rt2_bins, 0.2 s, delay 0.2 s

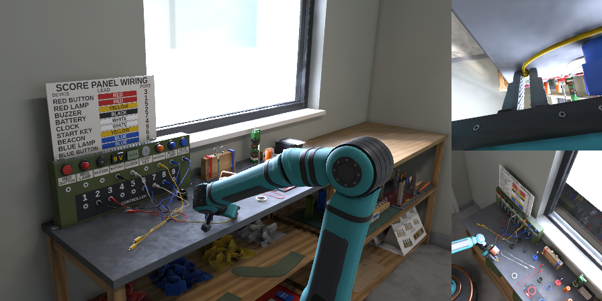R 529 -105 865, 31 -75 -59, 92 38 0, 10. Camera -524 739 1508, 76 -58 -28, -61 -80 1

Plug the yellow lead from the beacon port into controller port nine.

0 123 138 153 128 127 139 255
